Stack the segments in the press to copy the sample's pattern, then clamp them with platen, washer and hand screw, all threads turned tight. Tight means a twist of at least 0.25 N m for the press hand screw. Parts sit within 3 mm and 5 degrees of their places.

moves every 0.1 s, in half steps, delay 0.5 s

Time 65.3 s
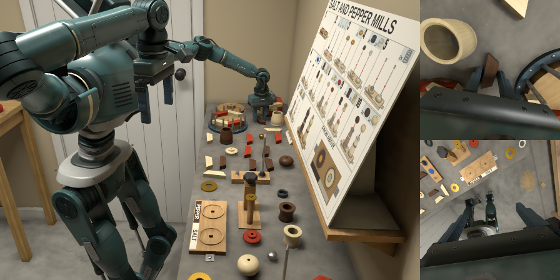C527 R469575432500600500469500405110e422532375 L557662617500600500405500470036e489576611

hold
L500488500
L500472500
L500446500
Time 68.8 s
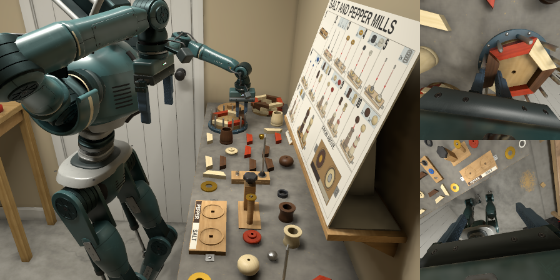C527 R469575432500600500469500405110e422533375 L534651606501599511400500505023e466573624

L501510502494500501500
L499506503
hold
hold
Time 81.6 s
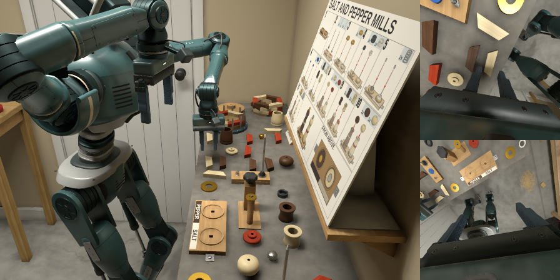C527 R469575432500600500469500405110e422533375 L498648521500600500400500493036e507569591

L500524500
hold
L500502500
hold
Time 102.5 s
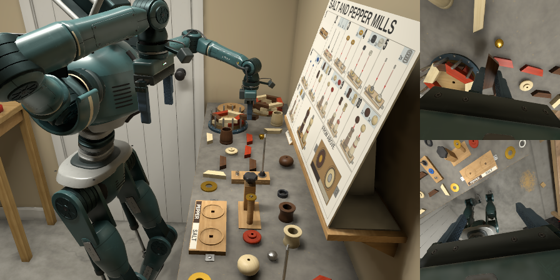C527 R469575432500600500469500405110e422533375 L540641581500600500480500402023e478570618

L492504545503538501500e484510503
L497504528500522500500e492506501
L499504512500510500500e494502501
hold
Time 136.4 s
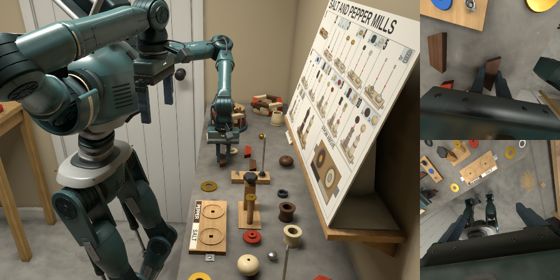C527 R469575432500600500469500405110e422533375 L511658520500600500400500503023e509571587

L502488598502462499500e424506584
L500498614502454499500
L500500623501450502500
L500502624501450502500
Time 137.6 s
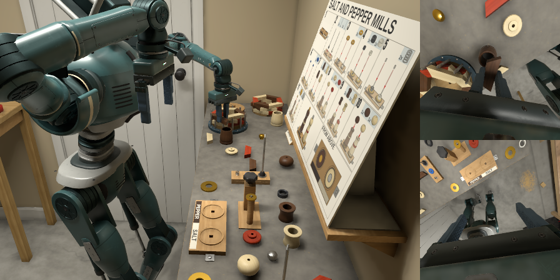C527 R469575432500600500469500405110e422533375 L512640571500600499423499436023e462575625

L502504514
L502500504501498502500
L500500500
L500500500500500500500
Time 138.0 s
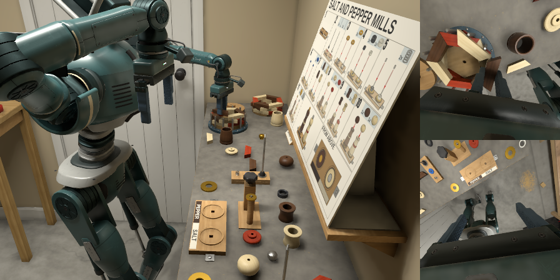C527 R469575432500600500469500405110e422532375 L511640592500600499444500417023e444581627

hold
hold
hold
L497508503
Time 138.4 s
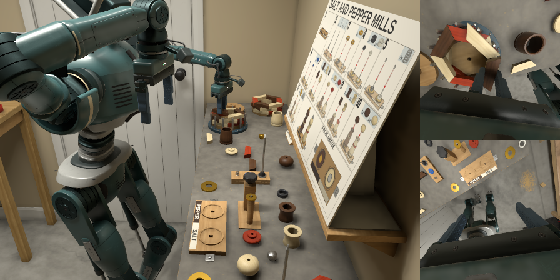C527 R469575432500600500469500405110e422532375 L512641594499600500446500416023e444581627

L493516505
L495520504
L500520500
L503518497
L503514497
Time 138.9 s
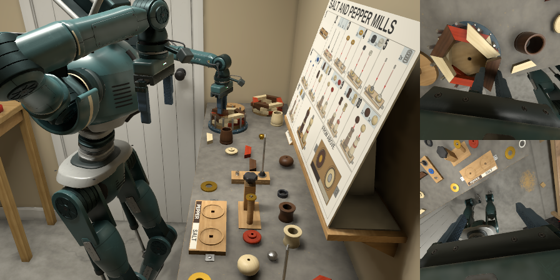C527 R469575432500600500469500405110e422532375 L512641594500600500446500416023e444581627

L501506497
hold
hold
hold
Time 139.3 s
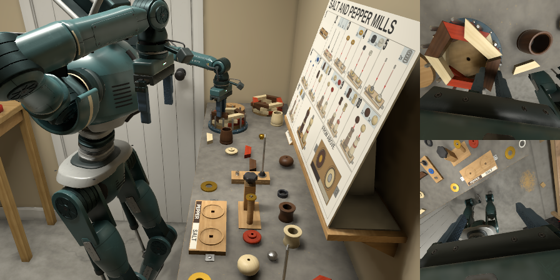C527 R469575432500600500469500405110e422532375 L511645595500600500446500416023e444581627

hold
L500500500500500500513
hold
hold
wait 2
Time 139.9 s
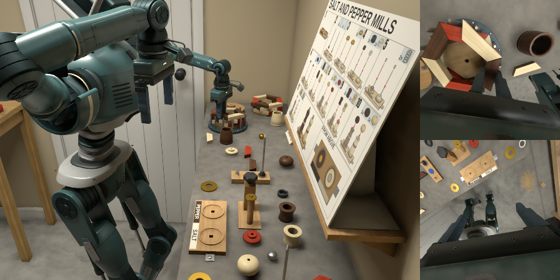C527 R469575432500600500469500405110e422532375 L511646594500600500446500416023e444580627

hold
L502490499
L502478495500496500500
L508470483500482500500e511506500
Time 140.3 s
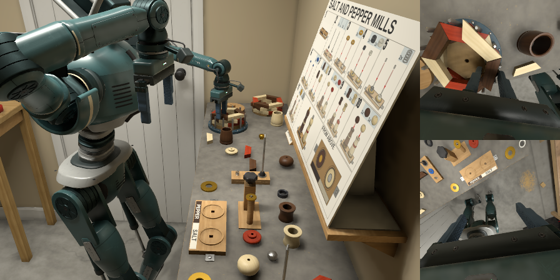C527 R469575432500600500469500405110e422532375 L511646594500600500446500416036e444580627

L515470469500466500500
L526480449498446501500
L532492433498428501500
L538498418500412500500
L541500410500404500500
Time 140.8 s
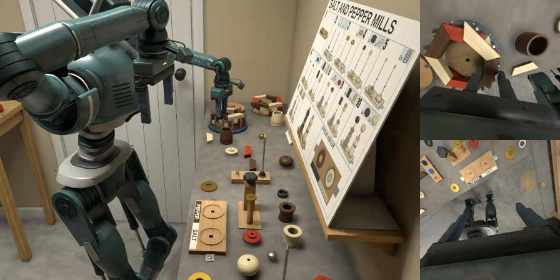C527 R469575432500600500469500405110e422533375 L512643593500600500451500413036e445581627

L542500407498400501500
L544500406498396501500e602460455
L545500408500398500500e599462447
L545498408499398498500e593462439
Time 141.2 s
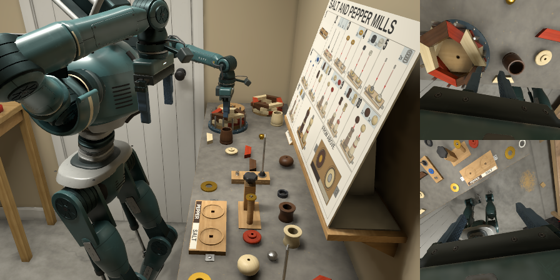C527 R469575432500600500469500405110e422533376 L518640579500600500499500400036e460576625

L538500418497408499500
L536502427497420499500
L526516445500438500500
L519528459500456500500
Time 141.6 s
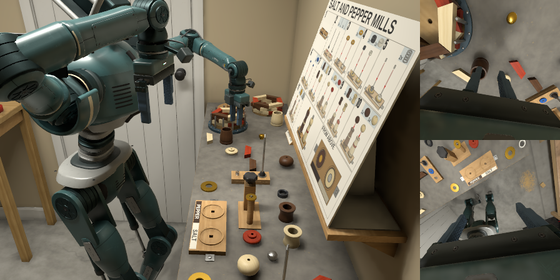C527 R469575432500600500469500405110e422533376 L527640562499600500559500419036e476570619

L510530478500474500500
L505526491
L500516500
hold
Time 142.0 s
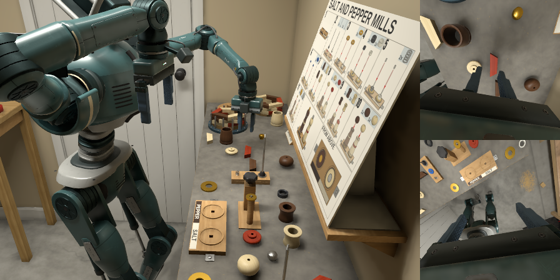C527 R469575432500600500469500405110e422533375 L535641543500600500597500474036e496564604

hold
hold
hold
L500506500500498500500
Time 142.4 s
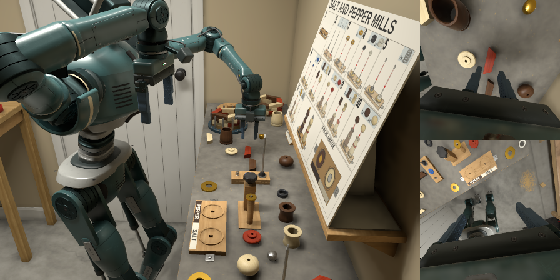C527 R469575432500600500469500405110e422533375 L536647540500600500599500486036e500565601

L500518500
L500534500
L497548499498500501500e511510486
L497552499
L500550500
L500538500
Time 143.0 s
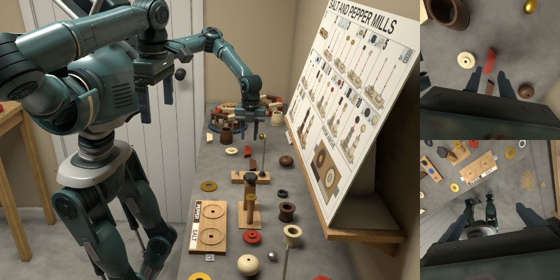C527 R469575432500600500469500405110e422533375 L536647540500600500599500486036e500565601

L500526500
Le499510503
hold
hold
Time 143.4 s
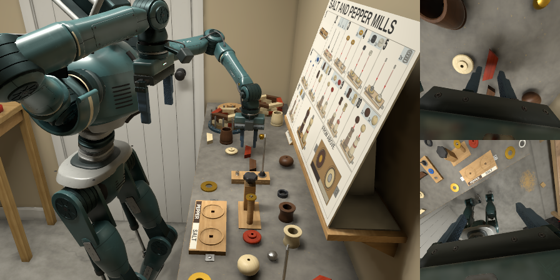C527 R469576432500600500469500405110e422533375 L536656540500600499599500487036e502567598

L500500500
L500500500500500500464
hold
hold
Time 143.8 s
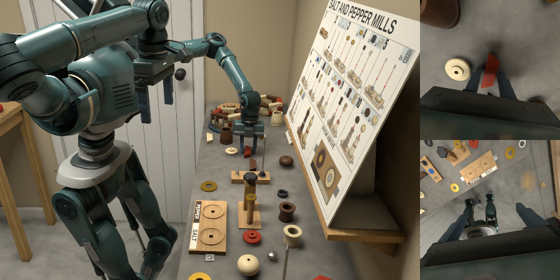C527 R469575432500600500469500405110e422533376 L536662540500600499599500487036e503571597

hold
hold
hold
L500488500
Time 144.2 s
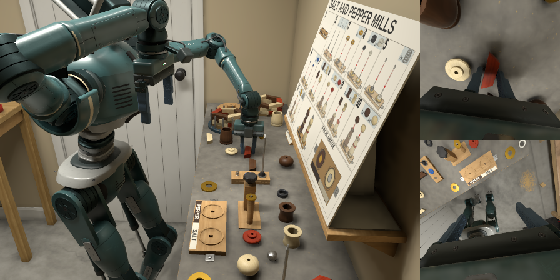C527 R469575432500600500469500405110e422533376 L536662540500600499599500487028e503571597

L500470500
L502442499
L499420503
L492416517500498500500
L482426534
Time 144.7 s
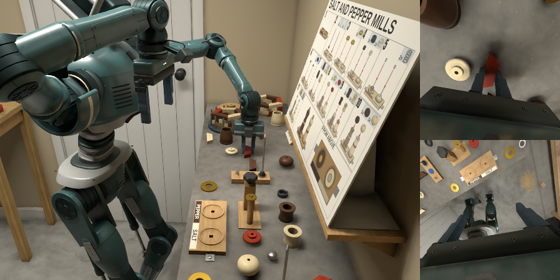C527 R469575432500600500469500405110e422533376 L536662540500600499599500487023e503571597

L467454565501498502500
L456480589501496502500
L446496611500496500500
L442500620500496500500
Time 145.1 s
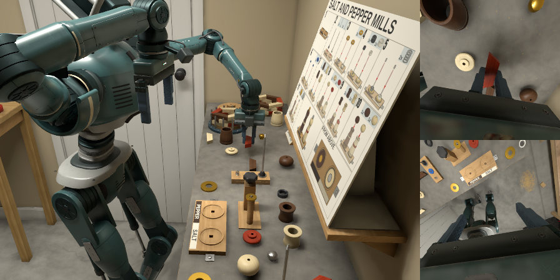C527 R469575432500600500469500405110e422533376 L536648541500600499599500487023e500567601

L441500623502496499500
L441500624503494501500
L441502624e365550525
L441502623501496502500
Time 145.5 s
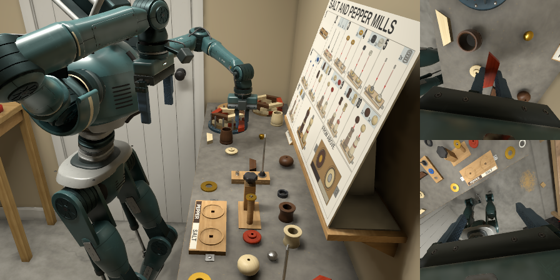C527 R469575432500600500469500405110e422533375 L527640559500600499599500489023e480569617

L449504608500496500500
L459504590503496501500
L471504563
L482506539
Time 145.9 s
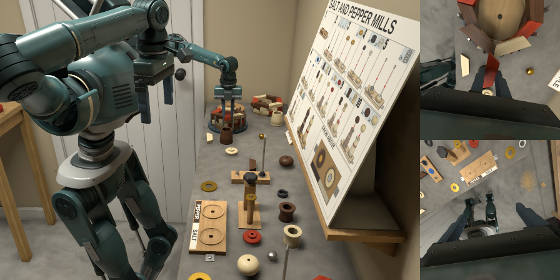C527 R469575432500600500469500405110e422533375 L516640582500600499600500493023e458576626

L492504517
hold
hold
hold
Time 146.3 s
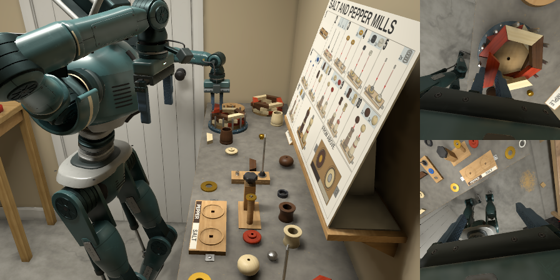C527 R469575432500600500469500405110e422533375 L505641605500600499600500495023e433583626

hold
hold
hold
L502508505e502506499
L504516509500498500500e502508499
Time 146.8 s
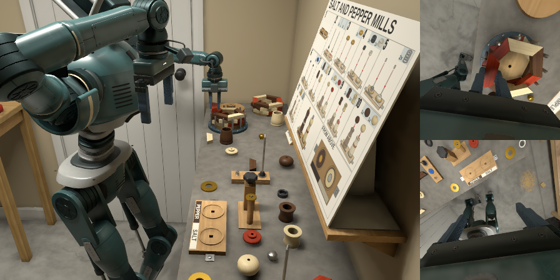C527 R469575432500600500469500405110e422533375 L504641607500600499600500495023e431583626

L504520505
L501520497
L498516496
L498512495
L498506496
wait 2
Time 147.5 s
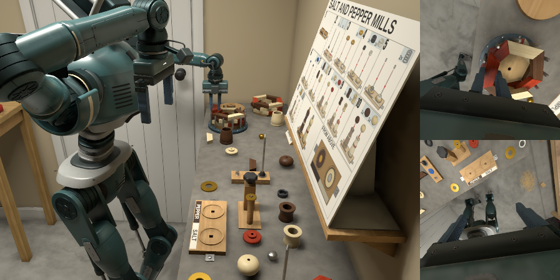C527 R469575432500600500469500405110e422533375 L505644608500600499600500496023e432584626

hold
hold
L500500500500500500513
hold
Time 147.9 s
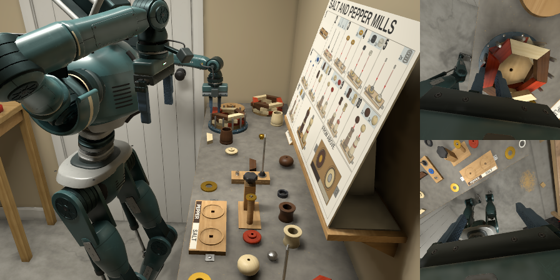C527 R469575432500600500469500405110e422533375 L504646607500600499600500496023e432584626

hold
hold
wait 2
L499490498
L499480492
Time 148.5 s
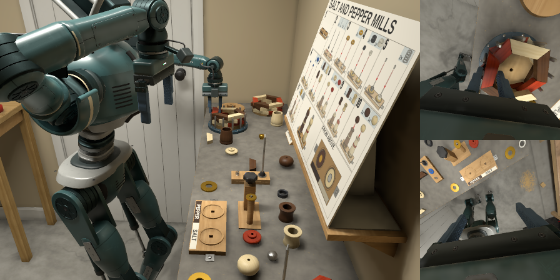C527 R469575432500600500469500405110e422533375 L504646607500600499600500496036e432584626

L497472473500498500500
L493470450500496500500e507500501
L489478420500494500500e516504502
L485492397500494500500e532498503
L484500389500494500500e550490504
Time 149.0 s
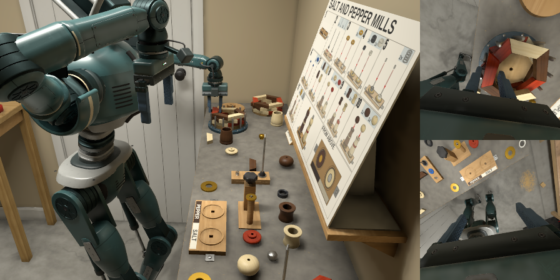C527 R469575432500600500469500405110e422533375 L504644606500600499600500496036e432584626

L482504390498492501500
L484516409498494501500
L489528435498496501500
L495532463
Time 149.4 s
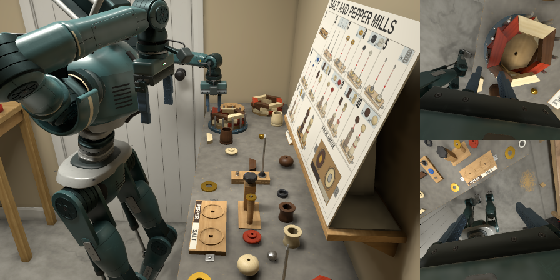C527 R469575432500600500469500405110e422533375 L502640594500600500600500499036e433584626

L498526486
L499514498
L500504500
hold
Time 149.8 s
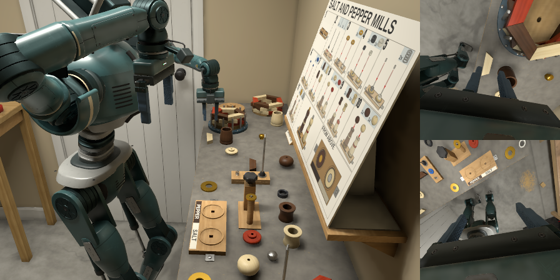C527 R469575432500600500469500405110e422533375 L499642573500600501600500504036e445581627

hold
hold
L501508502
L501518502e507488501
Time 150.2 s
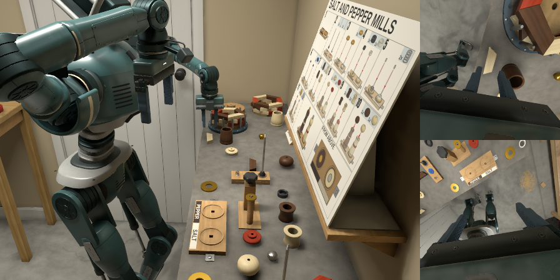C527 R469575432500600500469500405110e422533375 L499647570500600500600500504036e451578627

L499534503e513482501
L498546501e523486497
L500554500e530484498
L501550502e532486494
L500538500
L500524500
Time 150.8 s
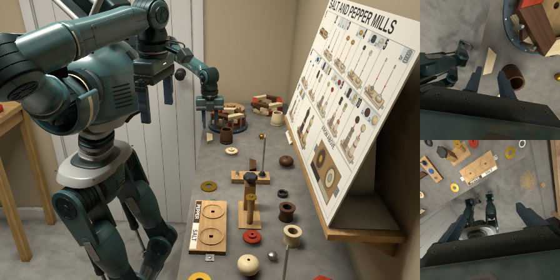C527 R469575432500600500469500405110e422533375 L499649570500600500600500504036e451577627

L500510500
hold
hold
hold
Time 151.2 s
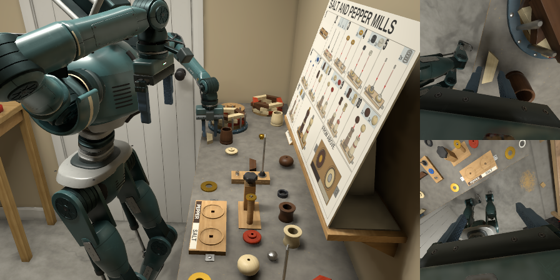C527 R469575432500600500469500405110e422533375 L499660570500600500600500504036e459574626

L500500500500500500464
hold
L498500501
hold
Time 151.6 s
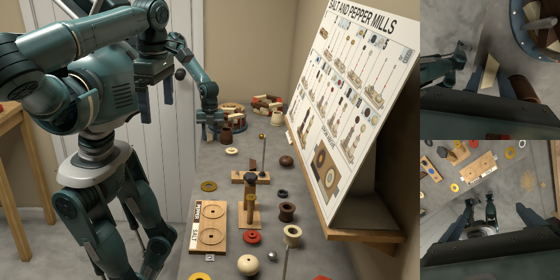C527 R469575432500600500469500405110e422533375 L499662570500600500600500504036e459574625

hold
hold
hold
hold
hold
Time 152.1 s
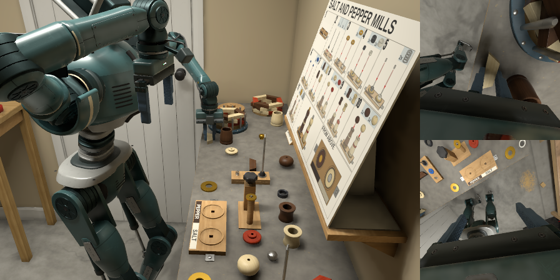C527 R469575432500600500469500405110e422533375 L499662570500600500600500504023e459574626

hold
L500488500
L500470500
L502442499
L501420502
L504416514500508500500
L509426531502520499500
L516454556502536499500
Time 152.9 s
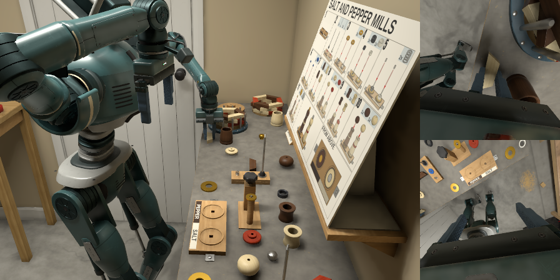C527 R469575432500600500469500405110e422533375 L498661570500600500600500504023e459574626

L522480580502552499500
L528494603501566502500e454504501
L530498618503576501500e462504499
L533500623502580499500e473500499
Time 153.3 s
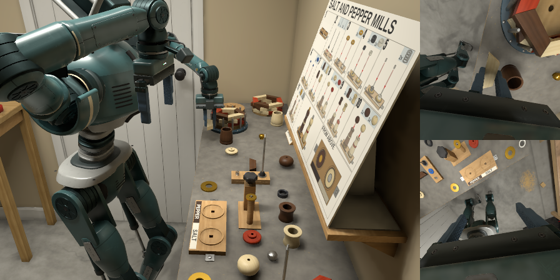C527 R469575432500600500469500405110e422533375 L499643573501600500600499498023e448574627

L532502621502580499500e487500499
L527502602502568499500e496500500
L520502581502554499500e504498500
L516504556502538499500e504500500
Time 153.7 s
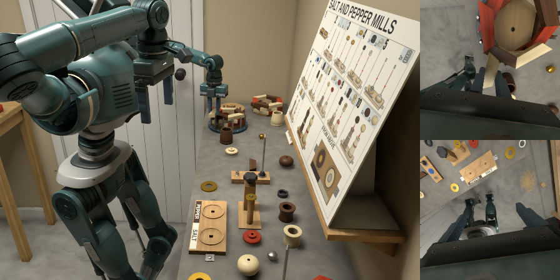C527 R469575432500600500469500405110e422533375 L504640591500600499592500460023e440575628

L511506535502524499500
L505504515502512499500
hold
hold
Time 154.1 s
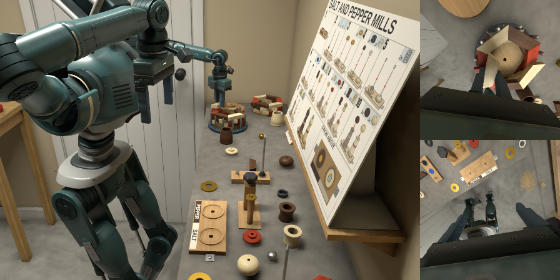C527 R469575432500600500469500405110e422533376 L510640614500600499559499419023e436575628

hold
L500500500
hold
hold
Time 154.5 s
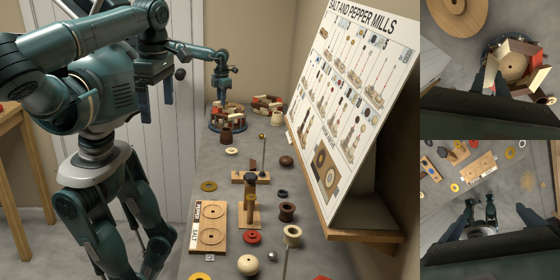C527 R469575432500600500469500405110e422533375 L512641620500600500546500411023e438575628

L505508498
L510516498
L506520499
L500520500
L495516498
L495512498
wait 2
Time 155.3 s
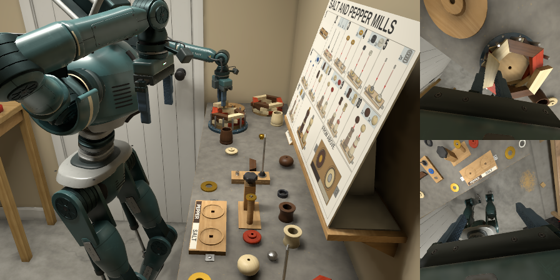C527 R469575432500600500469500405110e422533375 L513643620500600500546500411023e439575628

hold
hold
hold
L500500500498500501513
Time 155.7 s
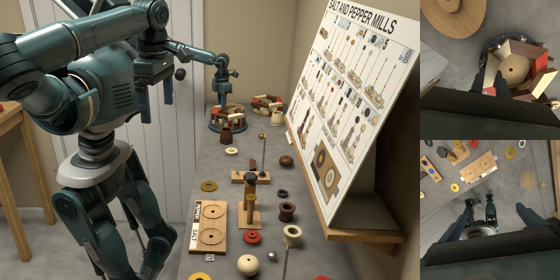C527 R469575432500600500469500405110e422533375 L512646620500600500546500411023e439574628

hold
hold
hold
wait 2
L501490497
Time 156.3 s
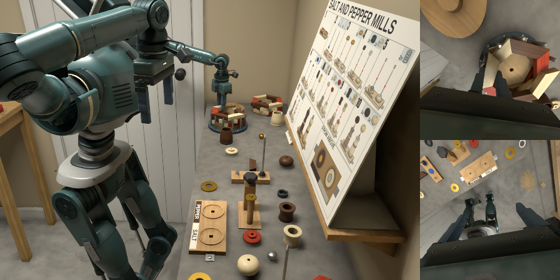C527 R469575432500600500469500405110e422533375 L512646620500600499546499411028e439574628

L501478493500498500500
L506470473500492500500
L513470446500486500500
L522480416500478500500
L527492394500472500500e556502497
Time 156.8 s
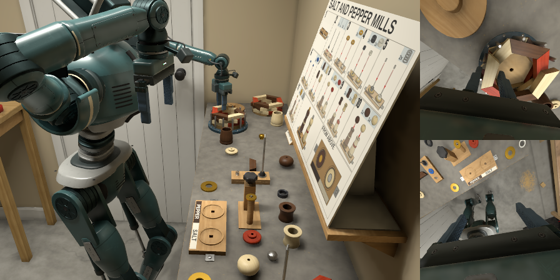C527 R469575432500600500469500405110e422533375 L512646620500600499546499411036e439574628

L531498381500468500500e574500494
L533498376500466500500e585496489
L531500373498466501500
L532500374498466501500
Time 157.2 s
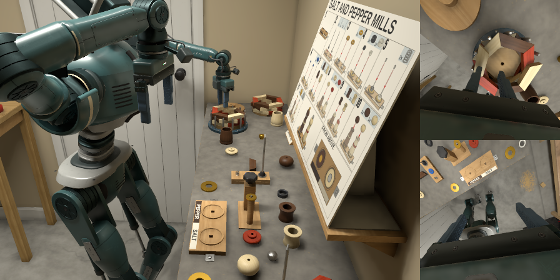C527 R469575432500600500469500405110e422533375 L515640609500600499555499416036e443574628

L530500375498464501500
L532500374499464498500
L532500374499466498500
Re500500500 L533500376498466501500e604488430
